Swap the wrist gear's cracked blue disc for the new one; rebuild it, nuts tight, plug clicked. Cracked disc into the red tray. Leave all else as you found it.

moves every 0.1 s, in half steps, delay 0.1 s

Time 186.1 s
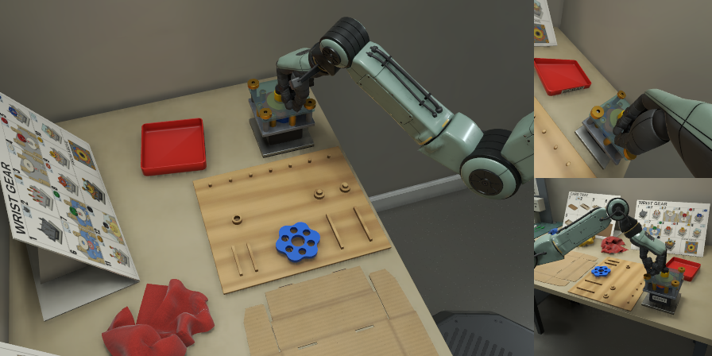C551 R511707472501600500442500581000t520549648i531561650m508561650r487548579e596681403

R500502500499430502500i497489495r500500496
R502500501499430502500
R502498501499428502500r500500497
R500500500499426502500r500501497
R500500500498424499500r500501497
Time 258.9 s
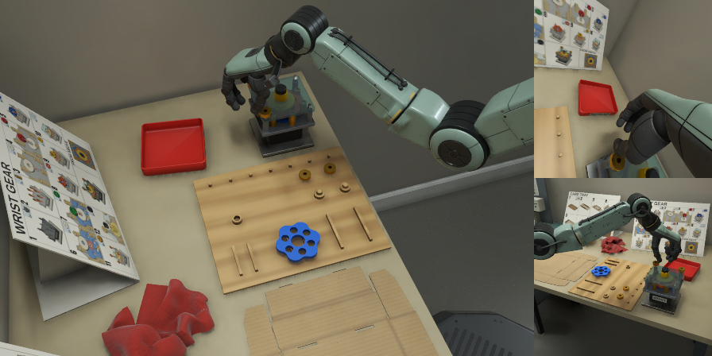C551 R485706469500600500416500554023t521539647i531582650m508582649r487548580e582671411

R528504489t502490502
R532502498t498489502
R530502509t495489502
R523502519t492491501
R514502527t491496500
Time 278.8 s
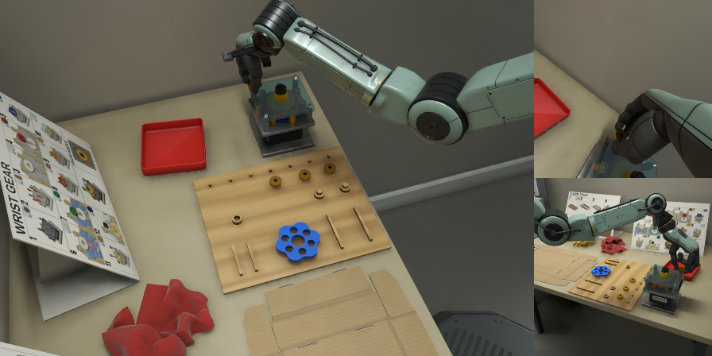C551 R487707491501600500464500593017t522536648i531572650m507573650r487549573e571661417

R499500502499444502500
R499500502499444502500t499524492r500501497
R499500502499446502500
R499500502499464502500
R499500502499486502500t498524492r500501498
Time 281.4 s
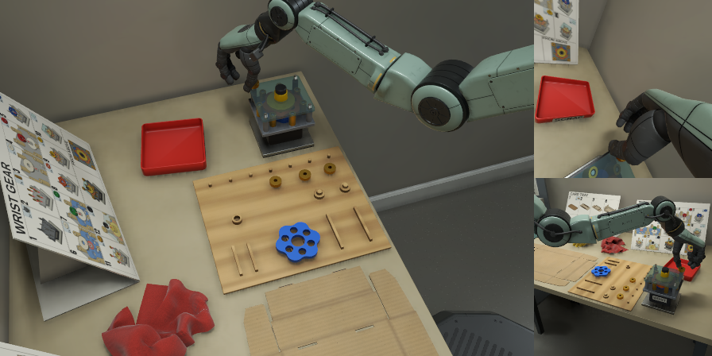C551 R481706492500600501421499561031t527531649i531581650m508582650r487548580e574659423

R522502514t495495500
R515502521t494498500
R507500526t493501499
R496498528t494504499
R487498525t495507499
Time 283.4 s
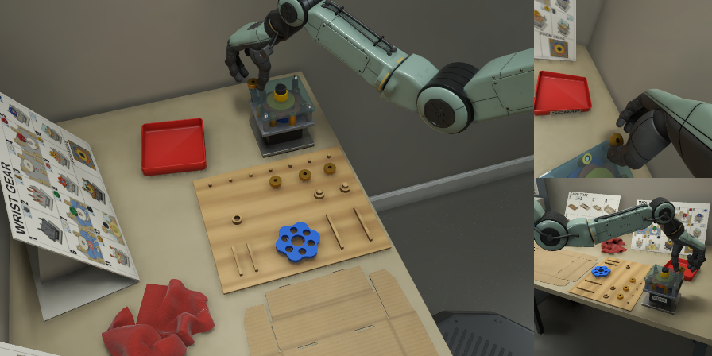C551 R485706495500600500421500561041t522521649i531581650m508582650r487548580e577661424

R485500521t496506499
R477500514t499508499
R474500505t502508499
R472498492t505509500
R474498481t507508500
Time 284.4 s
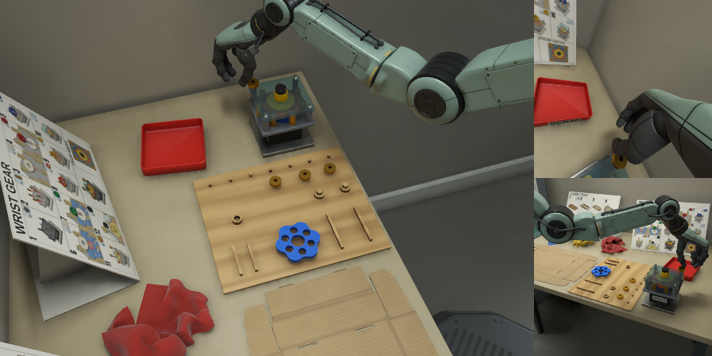C551 R478706493500600501421499561025t524537648i531581650m508582650r487548580e572656425

R529500499t499491501
R526502507t497494501
R521502515t494496500
R516500524t493498500
R508500529t492501499
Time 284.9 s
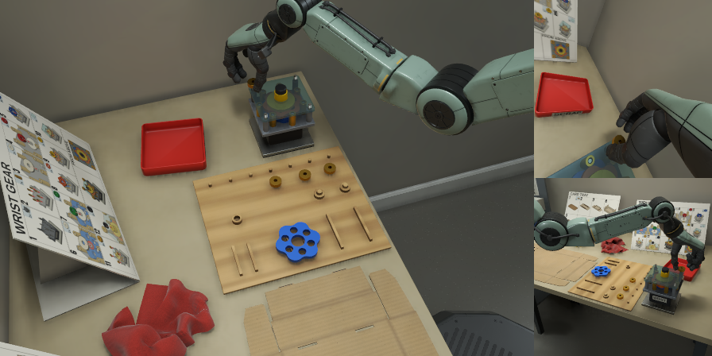C551 R485706493500600500421500561039t526524649i531581650m508582650r487548580e576661423

R495500530t492505499
R482500524t494508499
R475498513t498509499
R473498502t502509499
R473498490t505507500
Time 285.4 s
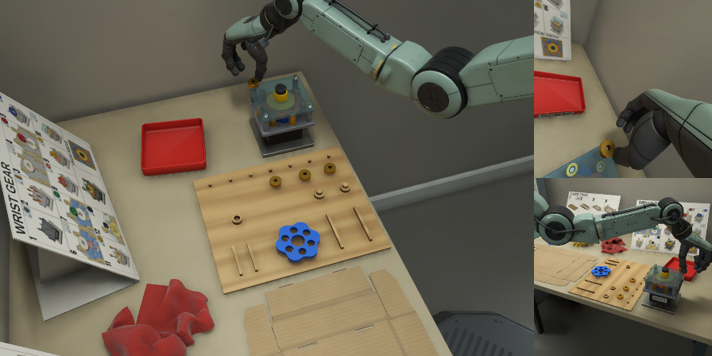C551 R482706500500600500421500561035t513527648i531581650m508582650r487548580e574656428

R477500481t507505500
R483500471t509502501
R492502464t511498501
R505504465t510493502
R517504473t506490502
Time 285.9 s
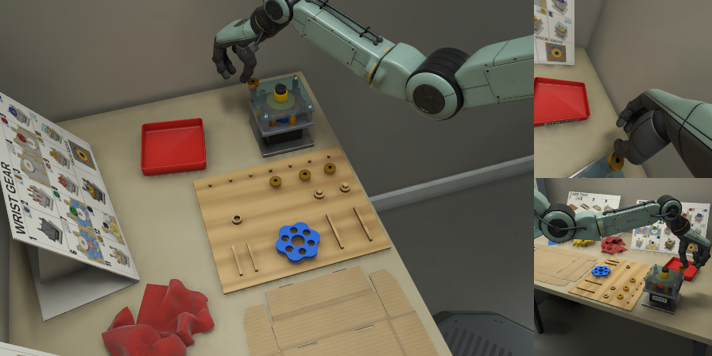C551 R478705495500600501421499561023t520539647i531581650m508582650r487548580e571655426

R527504486t502488502
R532500498t499491501
R530502509t496492501
R522500518t494496500
R511500523t494499500
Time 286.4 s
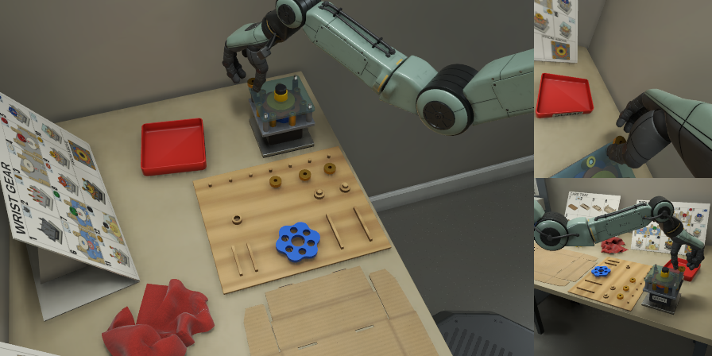C551 R484706493500600501421499561038t525524649i531581650m508582650r487548580e576661423

R503500525t494502500
R499500516t496505500
R499500506t497507499
Rt500507499
Rt501507499
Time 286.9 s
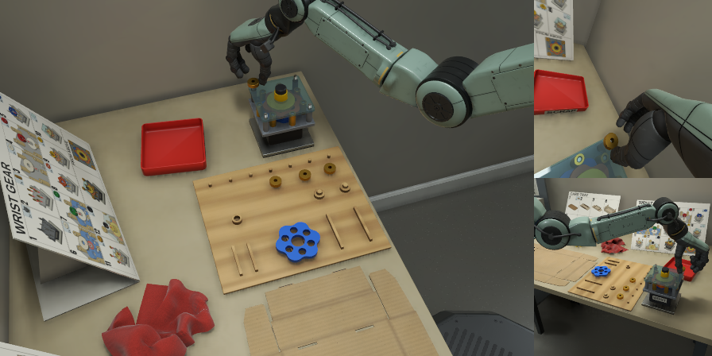C551 R486706497500600500421500561038t517525649i531581650m508582650r487548580e576659426

hold
Rt503507499
R496498502t503507499
R490500508t503507499
R482500514t504508499
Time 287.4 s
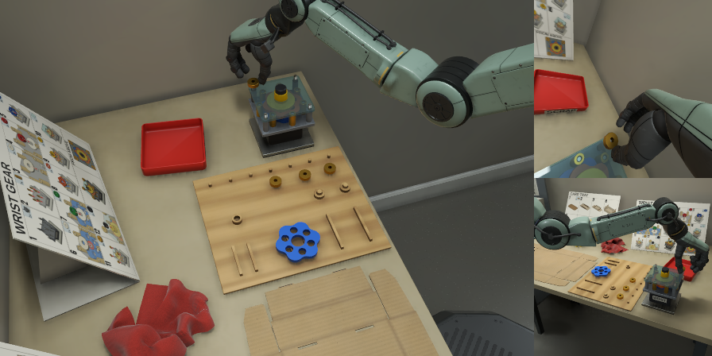C551 R486706497500600500421500561036t517526649i531581650m508582650r487548580e576659426

R475500510t505508499
R471500501t506508499
R471500489t507506499
R475500480t508503500
R483500471t507499501
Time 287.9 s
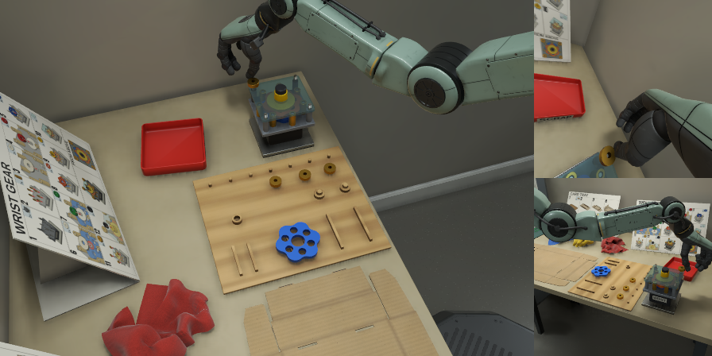C551 R480706499500600500421500561025t518537647i531581650m508582650r487548580e572654428

R496504469t506495501
R508504472t502493501
R516502477t500491502
R523502486t498491502
R526502495t496491502
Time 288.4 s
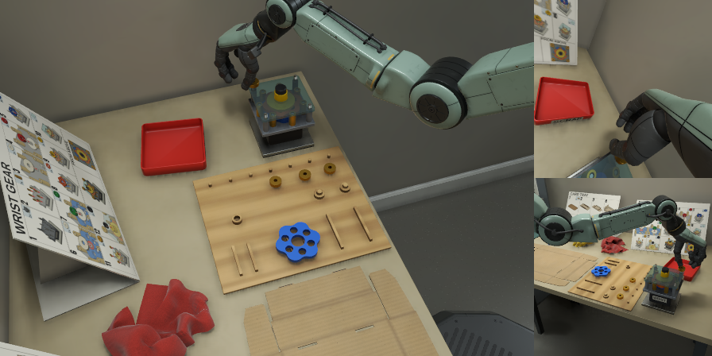C551 R480706492500600501421499561028t526534648i531581650m508582650r487548580e573658424

R526502507t494493501
R523498516t494496500
R514500523t494499499
R506500528t495502499
R496498526t497504499
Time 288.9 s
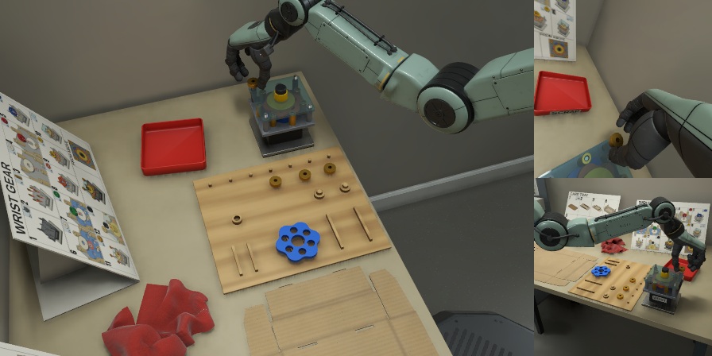C551 R485706495500600500421500561040t519522649i531581650m508582650r487548580e577661424

R486498522t498506499
R479498515t500507499
R475498506t502508500
R472498496t505509500
R474500489t507508500
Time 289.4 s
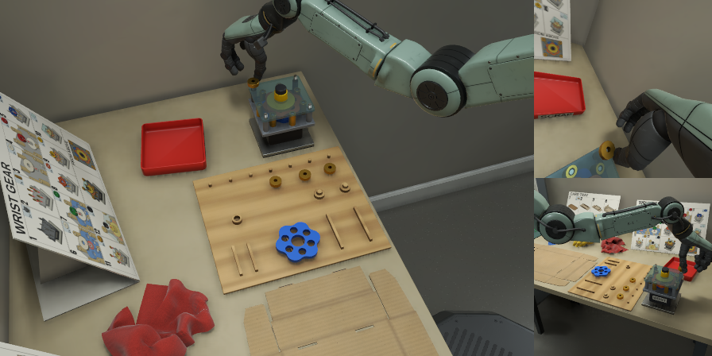C551 R482706500500600500421500561036t512526648i531581650m508582650r487548580e573655428

R482500487t509506500
R490502486t511502500
Rt511498501
Rt507495501
R504504498t505493501
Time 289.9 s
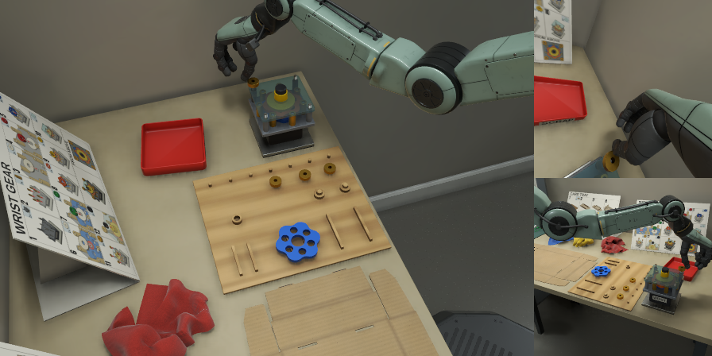C551 R478705498500600501421500561026t521537647i531581650m508582650r487548580e571653428

Rt502492501
Rt501491502
R501502498t499489502
R497494501t498488502
R501488498t498488502
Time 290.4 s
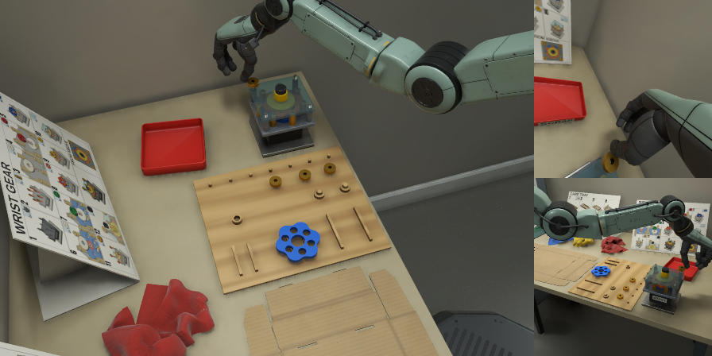C551 R478705499500600500421500561028t524534648i531581650m508582650r487548580e571653428

R519480484t497489501
R540482470
R548498464498500499500t497492501
R540506470t498504500
R519516484t499508499
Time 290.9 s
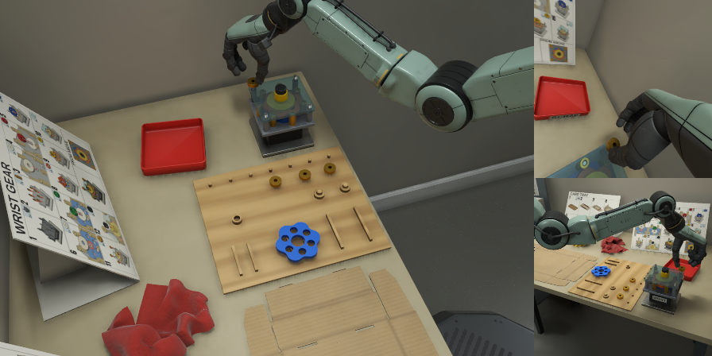C551 R485702493499600501421499561040t520522649i531581650m508582650r487548580e576660424

R505522496
R500518500
R501512498500508500500
R501504498500530500500
R501502498500550500500
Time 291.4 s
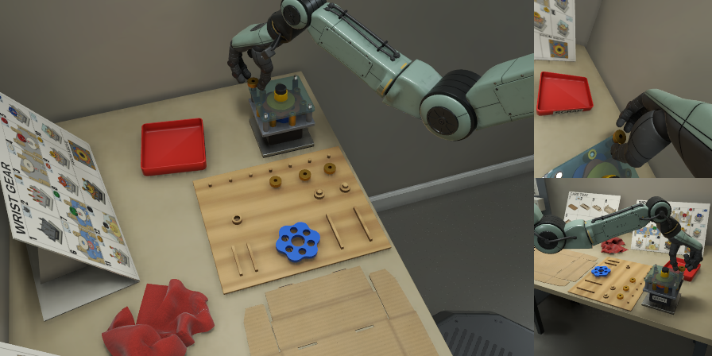C551 R487706492500600500424500566032t520530648i531581650m508582650r487548580e578663422

R498500499500558500500
R498500499501560498500
R500498500501562498500
R500498500501556498500
R500498500503532499500
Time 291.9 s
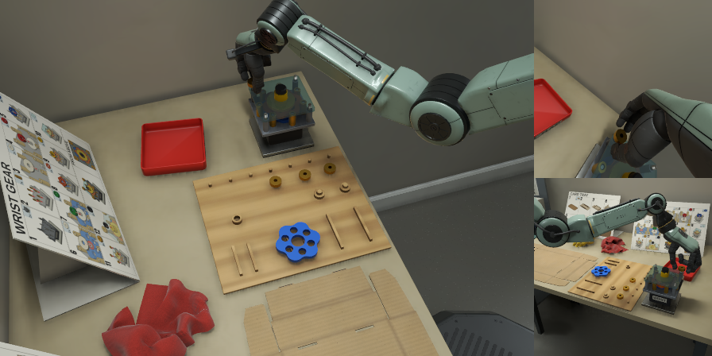C551 R487706492500600499470500596032t520530648i531581650m508582650r487548580e572662417

hold
hold
Rt500499500m500499500
R500498500t500503500i500497500m500496500
Rt500504500i500496500m500495500
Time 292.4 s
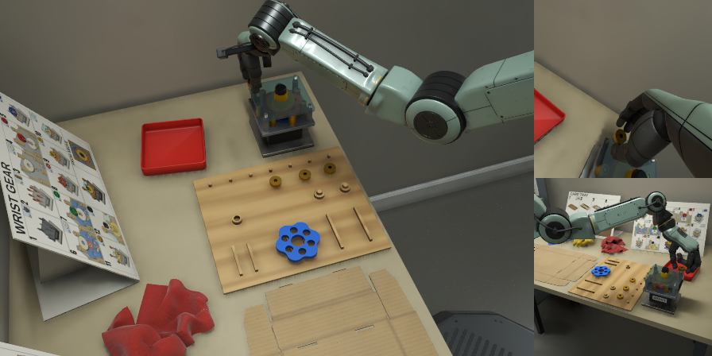C551 R487706492500600501479499598032t520530648i531581650m508581650r487548580e570660417

Ri500496500m500495500
Rt500504500i500496500m500495500
Rt500499500i500496500m500495500
Ri500496500m500495500
Ri500496500m500500499
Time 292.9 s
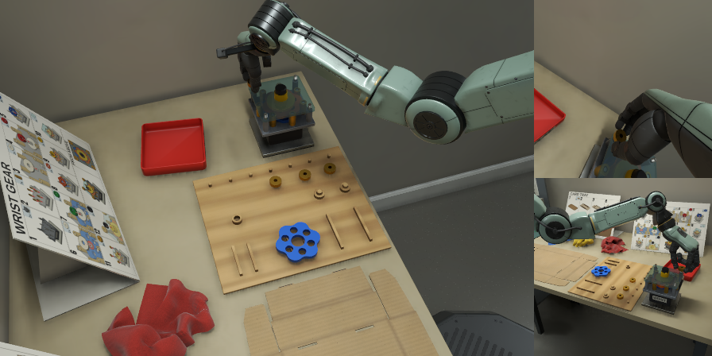C551 R487706492500600501479499598022t520533649i531575650m509574650r487548580e570660417

Ri500495500
R500500500498480499500t500503500i499499500m500497499
R500500500498454499500t501512497i499496498m499492498r500500498
R501500498499440502500t501518495i498493497m499489497r500500496
R501500498499436502500t501522493i498490496m499489495
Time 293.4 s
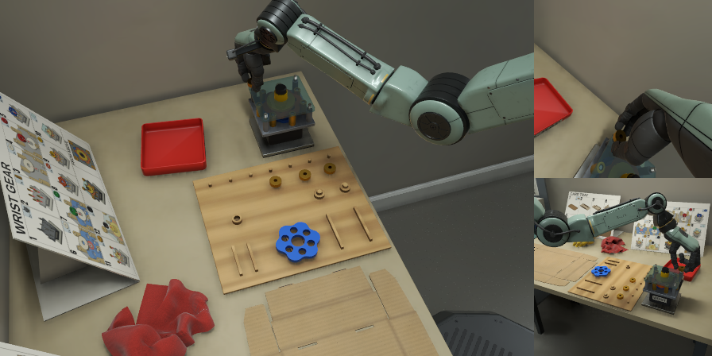C551 R487706492501600500457500590019t520534648i531572650m508572650r487548579e572661417

R500500500499438502500t501523493i498489496m499488495r500500496
R500500500499438502500r500500497
R500500500499438502500r500500497
R500500500499438502500t500523493m500489495r500501497
R502500501499438502500r500501497
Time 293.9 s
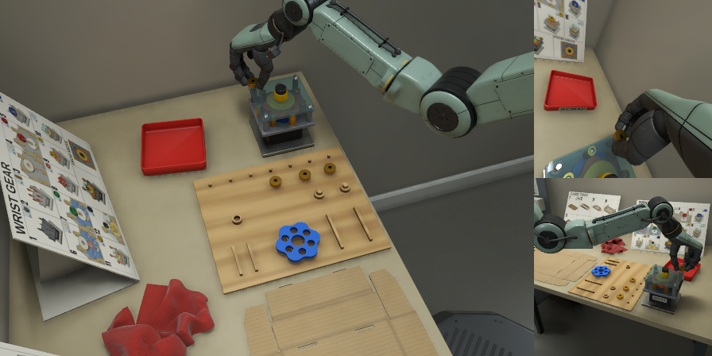C551 R487706492500600500414500551017t521535648i530572649m507571649r487548573e578663423

R502500501500438500500
R500500500500438500500r500501497
R502500501497438501500
R502500501497446501500
R502500501499456502500t499522493r500502499
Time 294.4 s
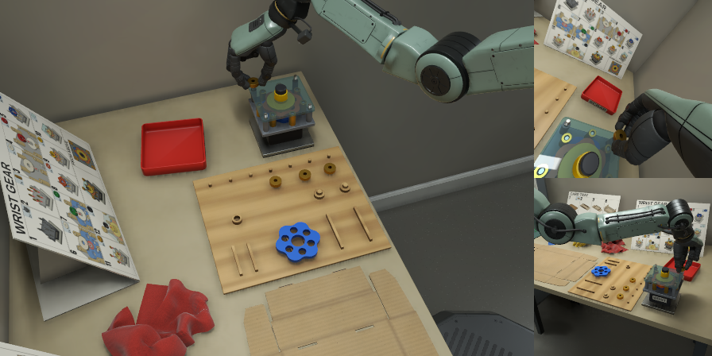C551 R487706491500600500400500495017t521536648i531572649m507571649r487550569e576653434

R499500502500460500500
R499500502498470499500
hold
hold
R502500501500500500500
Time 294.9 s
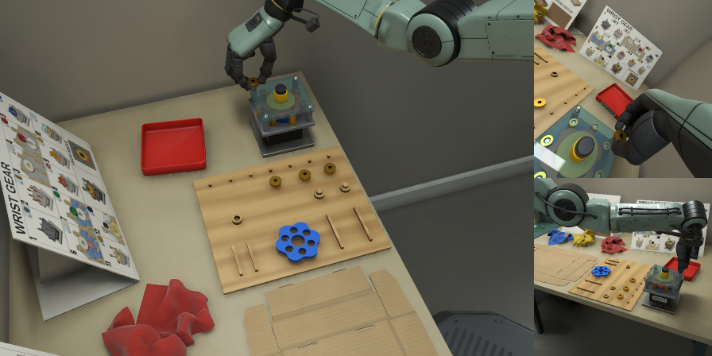C551 R487706491500600500405500470017t521536648i531572649m507571649r487552568e572639443

hold
Rt497519494i499491497m500490496r500500499
Rt499510498i499495499m500495498
Rt501500500i499500500m500499500r500500501
R499500502500502500500t501500500i500501500m500500499r500500501
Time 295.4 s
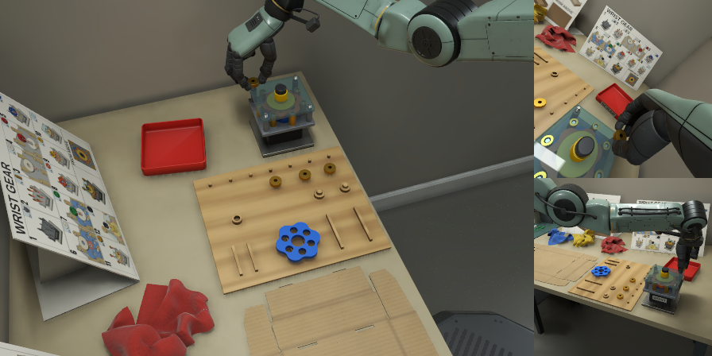C551 R487706491500600500405500470018t520535648i531573650m507572650r487552567e572639443

Rt500499500m500500499
R500500500500512500500i500501500m500501500
R500500500500530500500t500499500m500501500
R501500498500540500500t500496499i499504499m500504500
R501500498500550500500
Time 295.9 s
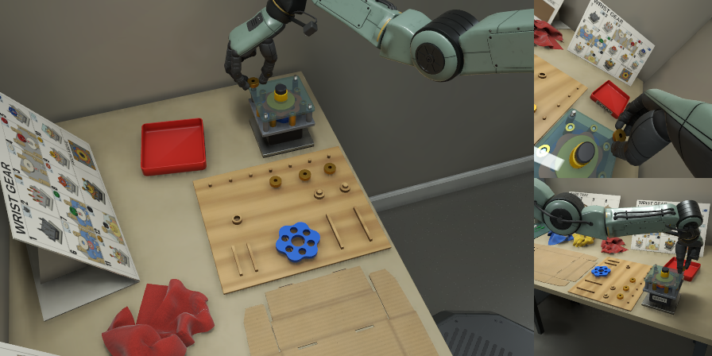C551 R487706492500600500401500485023t520533649i531575650m507574650r487552568e574645440

R500500500500558500500i500504499
R500502500502562501500t499500500i500502500m500503500r500498503
R498502499503562499500t499502501i500502501m500503500r500498506
R499502497501560498500i500501501r500499506
R498500499500560500500r500499507
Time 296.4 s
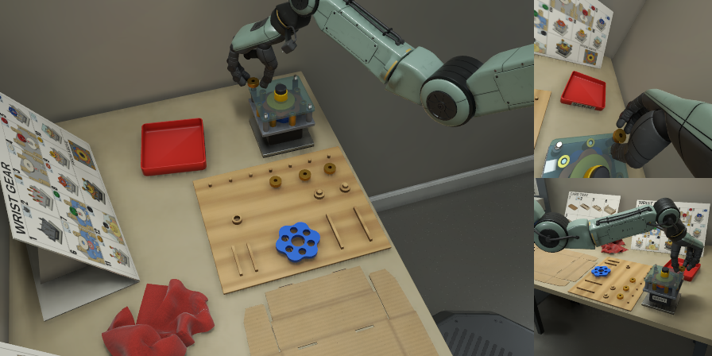C551 R487706492500600500408500540030t520531648i530580649m507579649r487550572e579660427

R498500499500560500500m501501500r500499506
R500500500501560498500r500498504
R499502497501560498500r500499502
R498502499501562498500
R498500499502564497500
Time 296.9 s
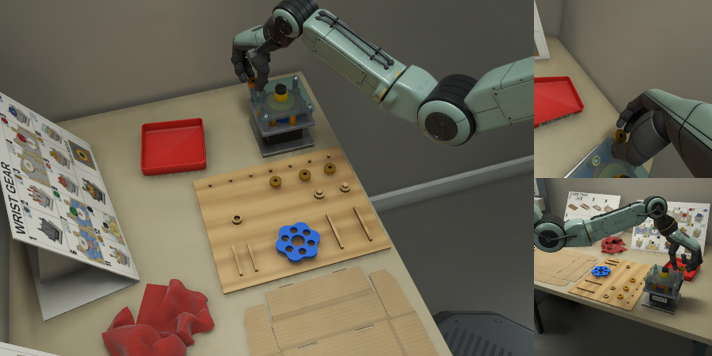C551 R487706492499600499446500584030t520532649i530580650m508581649r487548579e576664419

R498498499502560497500
R498500499501538498500
R500500500501514498500
hold
hold
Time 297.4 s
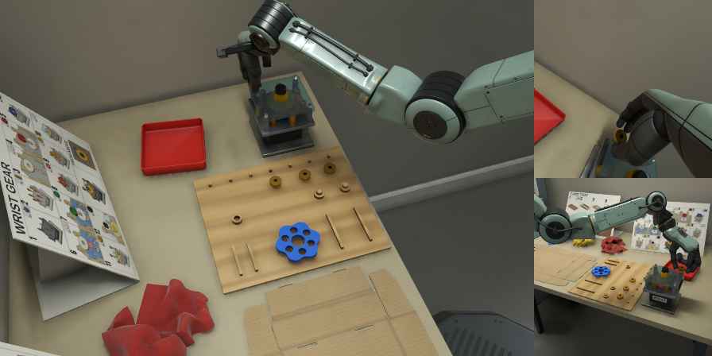C551 R487706492500600500479500598030t520532649i530580650m508581649r487548579e570660417

Rt500502500i500499500m500499500
Rt500505500i500496500m500496500
Rt500505500
Rt499500500i500496500m500496500
Ri500496500m500496500
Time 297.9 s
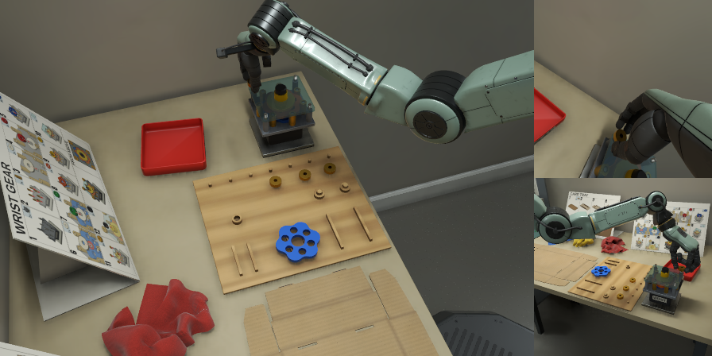C551 R487706492500600500479500598024t520534649i530577650m508577649r487548579e570660417

Ri500496500m500496500
R500500500500498500500i500495500m499500500
R500500500500476500500t500505499i500499500m500499500
R501500498500450500500t501515496i499495498m500495498r500500498
R503500499500438500500t502523493i499492496m500490496r500500496
